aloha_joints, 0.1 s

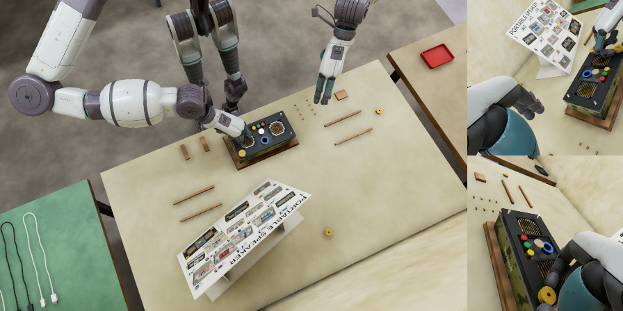R joints 45 58 -70 130 35 -52 31, 457 -96 74, 4 4 -100, 71 70 6, 12, tips 24 35 133, 26 80 135, 9 55 90. L joints 14 66 -18 138 56 -66 17, 445 243 192, 1 1 -100, -81 58 0, 119, tips 21 14 152, 29 -129 154, 6 -130 155. Torso joints 568. Base. Camera 861 -262 1185, -29 12 -95, 41 91 -1
[0.248, 1.154, -0.310, 2.412, 0.983, -1.149, 0.290, 1.00, 0.021, 0.014, 0.152, 0.029, -0.129, 0.154, 0.006, -0.130, 0.155, 0.793, 1.009, -1.214, 2.276, 0.613, -0.906, 0.538, 0.10, 0.024, 0.035, 0.133, 0.026, 0.080, 0.135, 0.009, 0.055, 0.090, 0.568, 0.000, 0.000, 0.000]

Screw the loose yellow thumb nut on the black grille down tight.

[0.250, 1.153, -0.311, 2.411, 0.983, -1.150, 0.290, 1.00, 0.021, 0.015, 0.152, 0.029, -0.130, 0.154, 0.006, -0.131, 0.154, 0.793, 1.007, -1.214, 2.276, 0.610, -0.909, 0.539, 0.11, 0.015, 0.035, 0.133, 0.036, 0.079, 0.135, 0.009, 0.055, 0.090, 0.568, 0.000, 0.000, 0.000]
